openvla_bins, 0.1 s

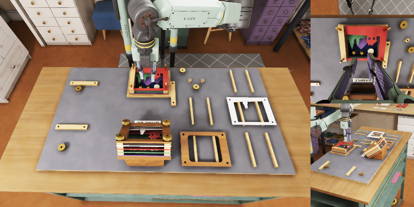R -29 -109 696, 1 53 85, 100 1 -2, 28. Base. Camera 1508, -2 -53 -85

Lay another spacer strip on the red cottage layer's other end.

145 135 122 128 128 128 59 128 128 128
